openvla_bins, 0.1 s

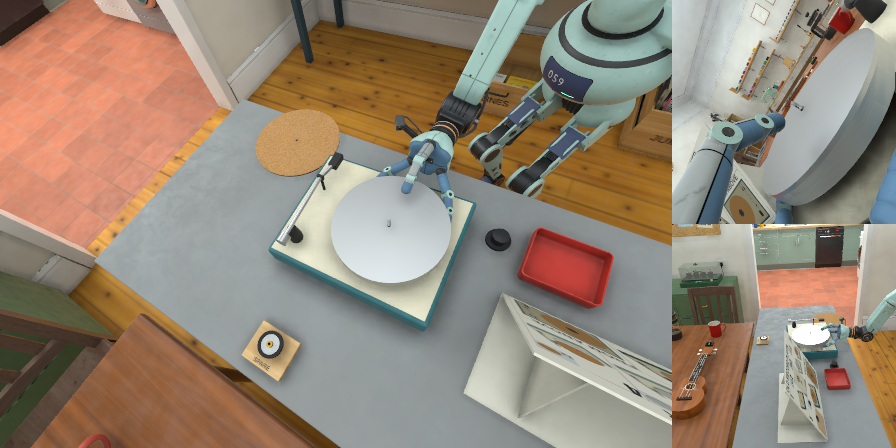R 133 -63 590, -54 72 -42, 9 55 83, 119, tips 0 -7 146, 84 49 137, -84 48 137. Base. Camera 625, -15 -46 -87

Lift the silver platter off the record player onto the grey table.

127 130 127 128 128 128 209 128 128 128 128 128 128 128 128 128 128 128 128
